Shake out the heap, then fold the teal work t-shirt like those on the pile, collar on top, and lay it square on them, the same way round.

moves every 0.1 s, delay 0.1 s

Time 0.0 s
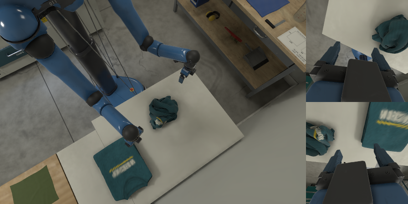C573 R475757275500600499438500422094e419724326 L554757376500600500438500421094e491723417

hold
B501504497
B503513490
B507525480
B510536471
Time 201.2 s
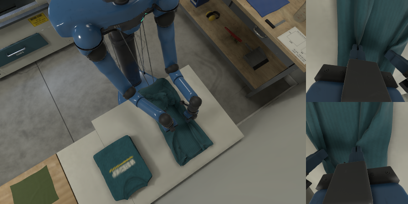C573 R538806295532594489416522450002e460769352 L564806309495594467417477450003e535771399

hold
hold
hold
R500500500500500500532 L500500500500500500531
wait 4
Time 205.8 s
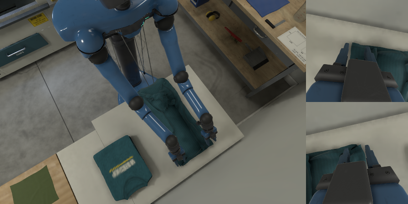C573 R547802237533577445414500448046e474753328 L602801271533577445415500448046e548756374

R505508490 L507508490
R505512490 L507513489
R503512493 L504513493
R501510497 L501510498
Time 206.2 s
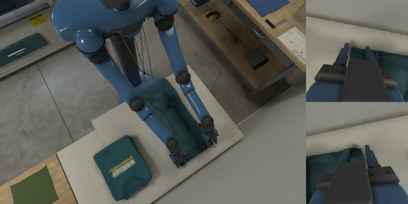C573 R549805234533576445415500448046e477746325 L605805267533577445414500448046e551750370

R500505500 L500505500
hold
hold
hold
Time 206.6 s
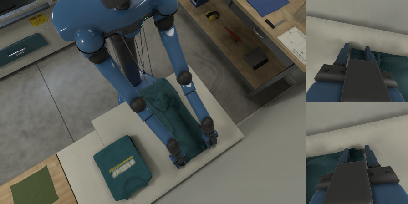C573 R549808233534576445415500448046e478743323 L605808266533577445415500448046e551747369

hold
R500501500
L500501500
L500502500
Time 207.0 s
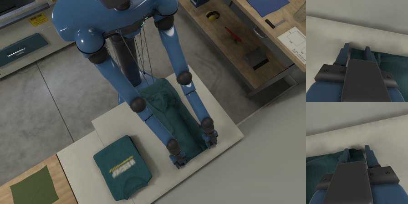C573 R550808233534576445415500448046e478743323 L605808266533577445415500448046e551747369

hold
hold
R500501500500500500460 L500501500500500500460
R500501500500500500460 L500502500500500500460
R500501500500500501460 L500502500500500500460
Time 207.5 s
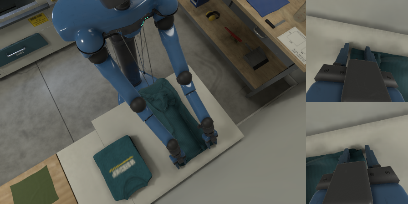C573 R550808233534576445415500448046e478743323 L605808266533577445415500448046e551747369

R500501500500500501462
hold
L501501500500500500490
L501501501500500500490
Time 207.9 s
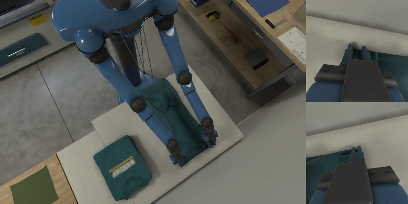C573 R550808233534576445415500448003e478742323 L605808266533576445414499448020e551747369

L501502501501500500495
hold
hold
hold
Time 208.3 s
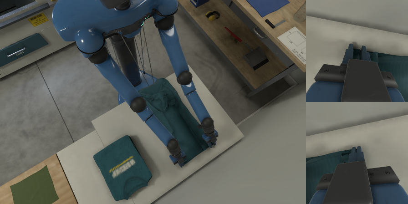C573 R550808233534576445415500448003e478742323 L606808266533577445414500448024e551747369

hold
hold
hold
hold
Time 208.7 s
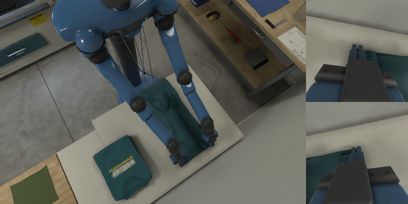C573 R550808233534576445415500448003e478742323 L605808266533577445414499448006e551747369

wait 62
R499493503 L498493503
R497484506 L496484507
R495473510499500499500 L493474510499500499500
R493466514498500498500 L490467514498500498500
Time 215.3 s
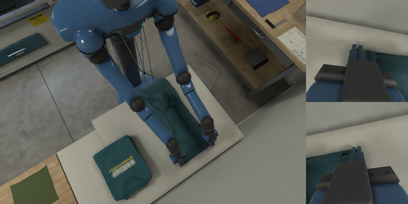C573 R549803235533576445415500448003e475751327 L604804268533577445415500448006e549754373

R491465517497500498500 L488465517497500498500
R490465519497500498500 L488465519497500498500
R489466520497501498500 L488466519497500498500
R489467521496501498500 L488467520496500498500
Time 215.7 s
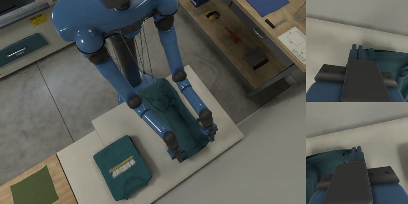C573 R544788243536573442415500448003e469762335 L599788276535573442414500448006e544764381

R489468522495500498500 L487468521496500497500
R488469523495500497500 L487469522495500497500
R486469524495500497500 L486469524495500497500
R486470524495500497500 L485470525495500497500
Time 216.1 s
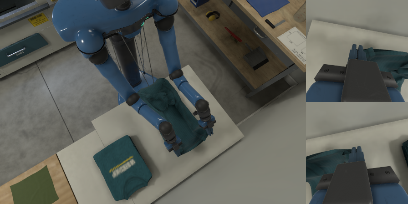C573 R540776252538568438415500448003e466768340 L594776284538568437414500448006e541770387

R486471525495500497500 L485472525495500497500
R486473525495500497500 L485474525495500497500
R488479521496500498500 L487479521496500497500
R491485516497500498500 L490485515497500498500
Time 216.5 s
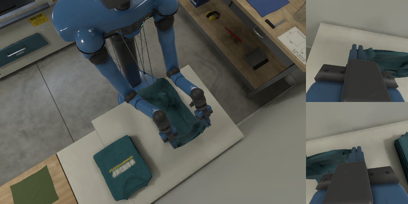C573 R532762264542561432415500448003e461775348 L586762297541561432414500448006e536777395

R496492508498500499500 L495492507
R499498502 L499497502
hold
hold
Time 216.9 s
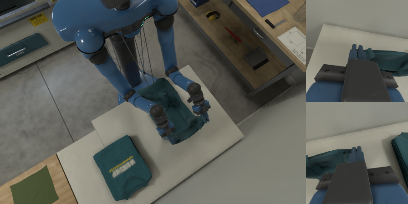C573 R531759267542559431415500448003e461776349 L584759300542559431414500448006e536777396

R500499500
hold
hold
R500499500 L500499500
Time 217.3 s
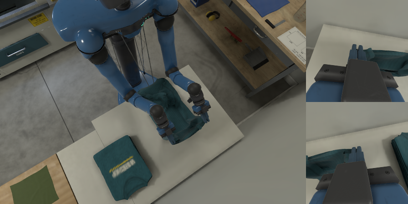C573 R531759267542559431415500448003e461776349 L584759300542559431414500448006e536777396

hold
R500499501
hold
hold
hold
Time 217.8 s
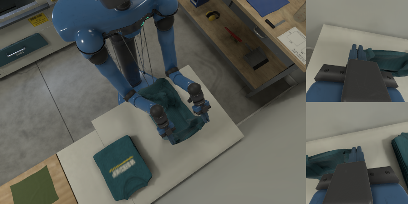C573 R531759268542559431415500448003e461776349 L584759300542559431414500448006e536777396

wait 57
B496500500
B487500500
B476500500
B465501500
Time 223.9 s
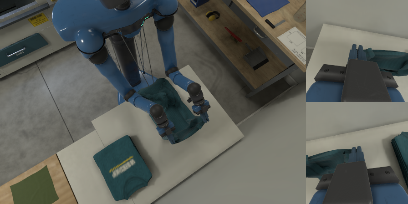C573 R530760269542559431415500448003e459776351 L584760301542559431414500448006e534777398

B455501500
L498496504 B448501500
B442500501
B438500501
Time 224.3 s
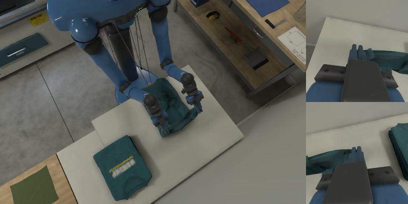C573 R518759289542559431415500448003e447776374 L572759321542559431414500448006e522777420

B436501500
B436501500
B438501500
B443501500
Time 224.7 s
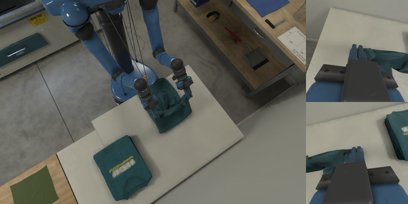C573 R504759314542559431415500447003e432776398 L558759346542559431414500448006e507777444

B448501500
B456500500
B466500500
B477500500
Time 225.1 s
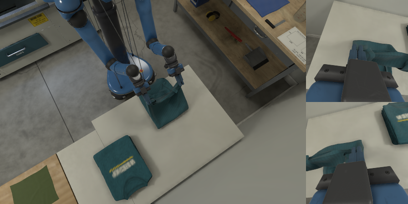C573 R493758333542559431415500448003e422776415 L546759365542559431414500448006e497777462

B487500500
hold
hold
hold
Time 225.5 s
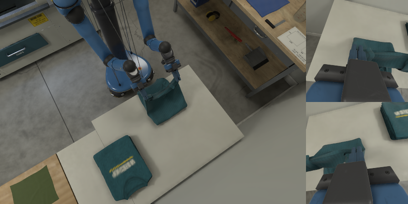C573 R490758337542559431415500447003e420776418 L544759369542559431414500448006e495777464

hold
hold
hold
hold
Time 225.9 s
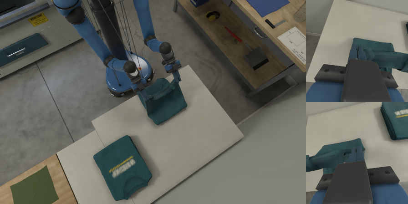C573 R491759336542559431415500447003e420776418 L544759369542559431414500448006e495777464

hold
hold
hold
hold
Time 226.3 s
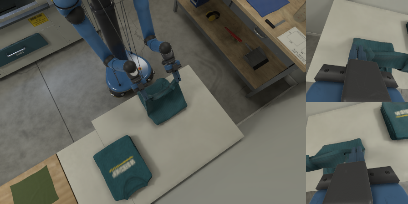C573 R491759336542559431415500447003e420776418 L544759368542559431414500448006e495777464

hold
hold
hold
hold
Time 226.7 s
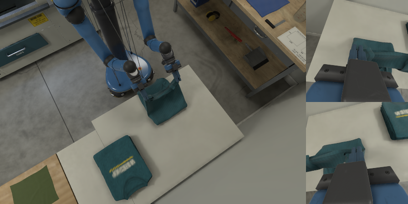C573 R491759336542559431415500447003e420776418 L544759368542559431414500448006e495777464

hold
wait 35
R497504505498499499500 L497504505498501499500
R494510510497497498500 L493510510496503498500
R491516516495496496500 L489516516494504497500
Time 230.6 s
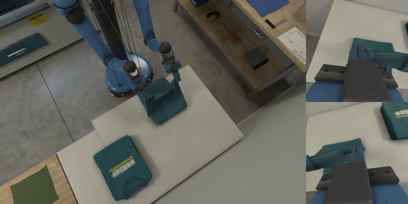C573 R490761337544557431416500446003e417778421 L543761370541557429414500449006e494780469

R488520520493495494500 L486520520493505496500
R487523522492494494500 L486522520492506495500
R488524521492494494500 L486523519491507496500
R489526519492494494500 L487525518491506496500
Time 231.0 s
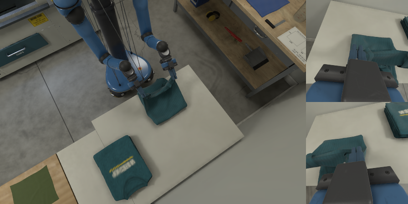C573 R485768345552548429419500441003e406785431 L538768377539548421411500455006e488786483

R489527517493494494500 L488527518491506496500
R490527517493494494500 L489528516491506496500
R490528517493495494500 L489528515491506497500
R491529516493494494500 L489528515491506497500
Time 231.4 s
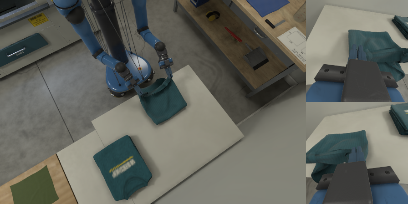C573 R481780353562535430425500434003e390789445 L533780385534534412407500464006e479789502

R492529515493494493500 L490529514491506497500
R493529513494494493500 L491529513491505497500
R494528512494494494500 L492528511492505498500
R495524509495496496500 L495525508495504498500
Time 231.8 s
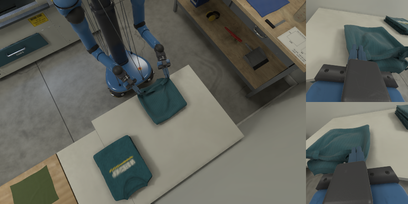C573 R477793360571521433431500427003e380789456 L528793391527520406404500472006e472789514

R497519506497497497500 L497519505496503498500
R499510502 L498510502
L499503501
hold
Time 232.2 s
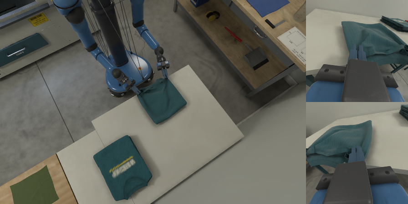C573 R475801362575514435435500424003e377789459 L527802393523514404403500476006e470789517

hold
R500500501
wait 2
L500500499
hold
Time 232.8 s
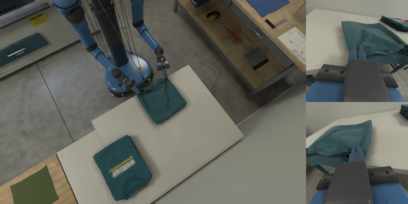C573 R475801362575514435435500424003e377789459 L527802393523514404403500477006e470789517

hold
hold
R500500500500500500529 L500500500500500500526
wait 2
L500499500
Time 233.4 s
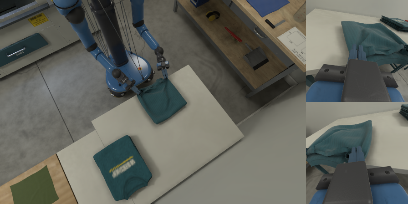C573 R475802362575514435435500424018e377789459 L527802393523514404403500477006e470789517

hold
hold
hold
hold
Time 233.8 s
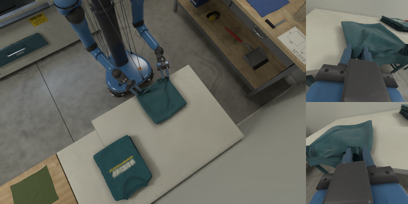C573 R475802362575514435435500424032e377789459 L527802393523514404403500477032e470789517

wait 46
R501500499
hold
R500500500
hold
hold
R500500500
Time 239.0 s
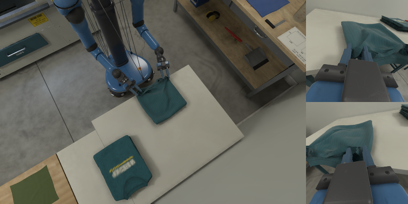C573 R476802362575514435435500424032e377789458 L527801393523514404403500477032e470789517

R500499500 L500499501
R498492503 L499493503
R494485507 L496485508
R487485519 L488485520
R482488529499500500500 L482488530500500501500
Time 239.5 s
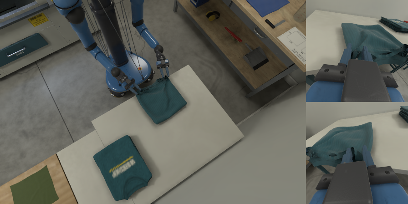C573 R474797364575514435435500424032e376789460 L526797396523514404403500477032e469788519

R486494526496500505500 L484493524498500506500
R494498514492500509500 L490497512497499512500
R499500504494500507500 L497500503498499510500
hold
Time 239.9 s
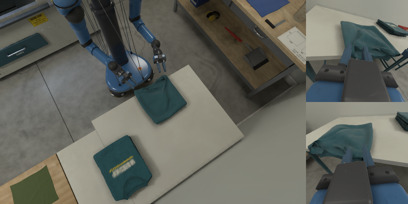C573 R469795374574516434435488425032e367786467 L520795405522514404404488476032e462786528

hold
hold
R500500501
hold
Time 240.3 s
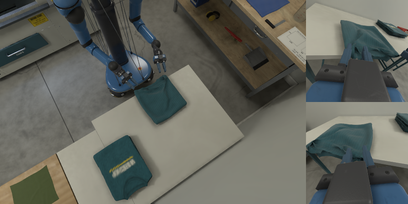C573 R469795374574516434435488425032e367786467 L520795405522514404404487476032e463786528

R500500501498500503538 L499500500499499503538
R500500503493500509500 L497500502498499510500
R499501506490501513500 L495500503498498516500
R499501506490501513500 L495500504497498517500
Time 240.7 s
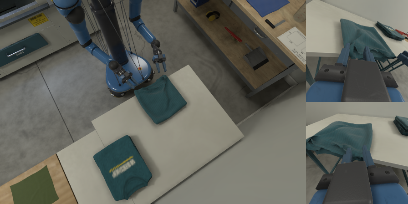C573 R469796375571519432437474427040e366786466 L519795405522515404407473474056e462785529

R499500506489500513500 L495500504497498517500
R499501505489500514500 L496501503497498517500
R499502504490501514500 L497501502497498517500
R500501504490501514500 L497502502497498517500
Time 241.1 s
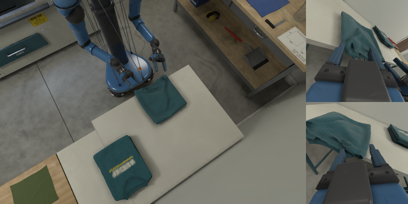C573 R468796377566522428445450434070e364786465 L517796407521516404418449474070e461785531

R500501504489501513500 L497502503497498517500
R499502504489500513500 L497502503497498517500
R499502504489500514500 L497502502496498517500
R500503504489501514500 L497502502496498517500
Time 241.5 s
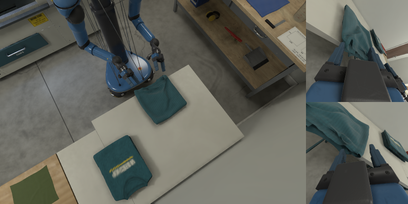C573 R468797379561523424458429444070e363786463 L516797408520517403436428474070e460784532

R500503503490501513500 L497503502497498517500
R500503503490500513500 L497504501497498517500
R500504503489500514500 L498505501497498517500
R500505502489501514500 L498504501497498517500
